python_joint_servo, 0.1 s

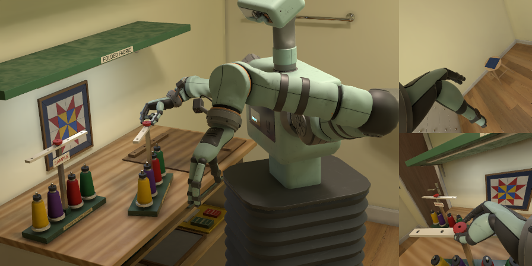R joints -42 48 39 131 87 -43 66, 314 -435 281, 54 63 -56, 76 -65 0, 15, tips 12 20 105, 13 59 106, 6 37 62. L joints 3 110 18 101 113 -102 92, 408 521 471, 0 0 -100, -71 -71 0, 81, tips 13 10 103, 18 -89 104, 3 -90 105. Torso joints 321. Base. Camera 705 1481 948, -27 -90 -34, -95 30 -3
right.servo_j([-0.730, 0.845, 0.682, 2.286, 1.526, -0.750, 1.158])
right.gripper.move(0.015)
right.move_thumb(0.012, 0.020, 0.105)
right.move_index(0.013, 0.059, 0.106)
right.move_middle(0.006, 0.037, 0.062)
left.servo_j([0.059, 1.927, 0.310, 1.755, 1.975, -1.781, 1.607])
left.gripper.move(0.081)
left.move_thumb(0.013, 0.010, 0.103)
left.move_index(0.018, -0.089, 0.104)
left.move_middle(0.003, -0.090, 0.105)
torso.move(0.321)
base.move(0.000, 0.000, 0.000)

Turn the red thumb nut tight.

right.servo_j([-0.730, 0.845, 0.682, 2.286, 1.525, -0.750, 1.160])
right.gripper.move(0.000)
right.move_thumb(0.013, 0.028, 0.103)
right.move_index(0.014, 0.052, 0.104)
right.move_middle(0.006, 0.037, 0.059)
